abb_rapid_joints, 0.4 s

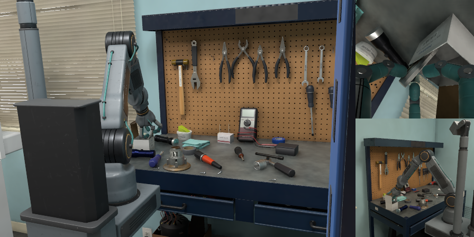R joints -17 30 111 133 -9 139, 633 145 80, 55 6 -83, -26 96 -10, 28, tips 0 -22 133, 19 11 133, -19 11 133. Torso joints 533. Camera -842 -600 498, 91 37 -21, 37 -93 -5
MoveAbsJ [-16.6,30.3,111.4,133.5,-8.7,138.8], vmax, fine, tool0;
g_MoveTo 27.9;
Set_thumb [0.0,-22.2,132.9];
Set_index [19.0,10.8,132.7];
Set_middle [-19.0,10.7,132.8];
Set_torso [532.8];

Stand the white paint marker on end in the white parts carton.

MoveAbsJ [-14.9,26.3,114.9,140.4,-8.3,130.4], vmax, fine, tool0;
g_MoveTo 28.2;
Set_thumb [0.0,-22.1,132.9];
Set_index [18.9,10.4,132.9];
Set_middle [-19.1,10.8,132.7];
